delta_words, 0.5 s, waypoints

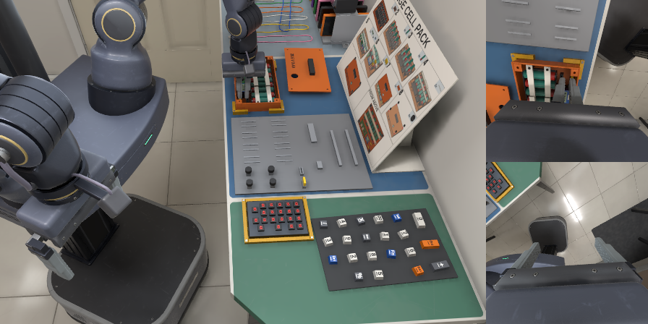R -210 500 276, 0 100 0, -40 0 -92, 110. L 6 735 849, 0 100 0, -100 0 -6, 8. Base. Camera 777, 1 77 63, 100 -1 0

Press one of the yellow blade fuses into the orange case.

R right 0 L up 10 tipaway 0 open 1 B500500500
